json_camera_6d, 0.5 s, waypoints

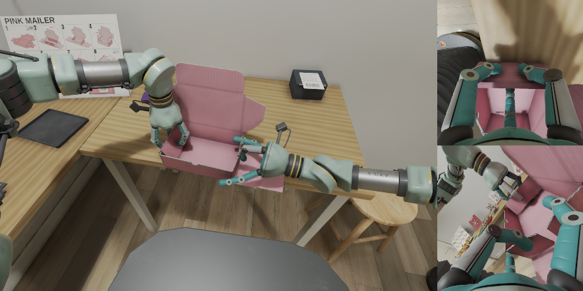R 33 11 582, -94 -24 26, 8 55 83, 109, tips 0 28 103, 58 33 147, -80 46 142. L -146 -15 669, 0 66 75, -27 -72 64, 31, tips 0 23 146, 20 -12 147, -20 -12 147. Base. Head 8 48. Camera 1338, 0 -67 -75
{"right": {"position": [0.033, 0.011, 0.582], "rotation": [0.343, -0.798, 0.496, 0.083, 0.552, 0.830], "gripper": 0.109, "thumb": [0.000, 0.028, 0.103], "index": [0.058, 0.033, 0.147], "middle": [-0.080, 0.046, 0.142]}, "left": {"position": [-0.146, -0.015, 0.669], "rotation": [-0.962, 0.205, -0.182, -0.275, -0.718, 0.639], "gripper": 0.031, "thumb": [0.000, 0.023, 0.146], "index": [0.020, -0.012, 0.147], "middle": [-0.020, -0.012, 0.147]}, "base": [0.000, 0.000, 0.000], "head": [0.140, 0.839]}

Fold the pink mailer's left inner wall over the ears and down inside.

{"right": {"position": [0.033, 0.013, 0.584], "rotation": [0.345, -0.786, 0.513, 0.078, 0.569, 0.819], "gripper": 0.110, "thumb": [0.000, 0.027, 0.100], "index": [0.068, 0.048, 0.144], "middle": [-0.068, 0.039, 0.146]}, "left": {"position": [-0.146, -0.014, 0.670], "rotation": [-0.962, 0.205, -0.183, -0.275, -0.725, 0.632], "gripper": 0.017, "thumb": [0.000, 0.024, 0.146], "index": [0.015, -0.015, 0.146], "middle": [-0.016, -0.008, 0.145]}, "base": [0.000, 0.000, 0.000], "head": [0.141, 0.839]}
